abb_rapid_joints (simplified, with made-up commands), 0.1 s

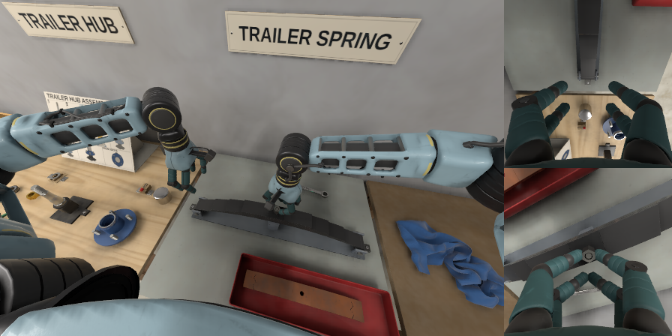R joints 102 18 -109 105 -83 73 -163, 396 -7 137, 0 0 -100, 39 92 0, 12, tips 18 -13 129, 19 15 130, -19 7 127, -19 -7 127. L joints 104 73 -99 127 96 -91 54, 380 260 211, 0 0 -100, -100 0 0, 56, tips 19 36 131, 19 -36 131, -19 -36 131, -19 36 131. Torso joints 711. Base. Camera 130 20 608, 63 15 -76, 23 -97 0
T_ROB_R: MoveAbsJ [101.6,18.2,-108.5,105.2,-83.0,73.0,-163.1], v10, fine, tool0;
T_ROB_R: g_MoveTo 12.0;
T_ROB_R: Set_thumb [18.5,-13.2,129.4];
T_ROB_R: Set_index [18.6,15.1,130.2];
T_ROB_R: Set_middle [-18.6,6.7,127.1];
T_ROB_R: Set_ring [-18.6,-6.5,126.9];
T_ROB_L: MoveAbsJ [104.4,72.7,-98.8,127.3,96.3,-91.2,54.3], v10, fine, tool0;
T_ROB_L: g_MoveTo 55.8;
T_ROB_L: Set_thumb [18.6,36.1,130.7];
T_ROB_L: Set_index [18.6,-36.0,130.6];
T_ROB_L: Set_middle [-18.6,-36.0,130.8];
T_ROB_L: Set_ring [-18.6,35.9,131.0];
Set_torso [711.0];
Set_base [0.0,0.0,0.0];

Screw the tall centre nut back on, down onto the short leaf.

T_ROB_R: MoveAbsJ [101.9,18.5,-108.7,105.7,-82.8,72.9,-157.5], v20, fine, tool0;
T_ROB_R: g_MoveTo 0.0;
T_ROB_R: Set_thumb [18.5,-1.2,124.4];
T_ROB_R: Set_index [18.6,-6.9,120.2];
T_ROB_R: Set_middle [-18.6,-5.3,121.1];
T_ROB_R: Set_ring [-18.6,5.5,120.9];
T_ROB_L: MoveAbsJ [104.4,72.7,-98.8,127.4,96.3,-91.2,54.4], v10, fine, tool0;
T_ROB_L: g_MoveTo 56.8;
T_ROB_L: Set_thumb [18.6,37.0,130.7];
T_ROB_L: Set_index [18.6,-36.3,130.6];
T_ROB_L: Set_middle [-18.6,-36.3,130.8];
T_ROB_L: Set_ring [-18.6,36.0,131.0];
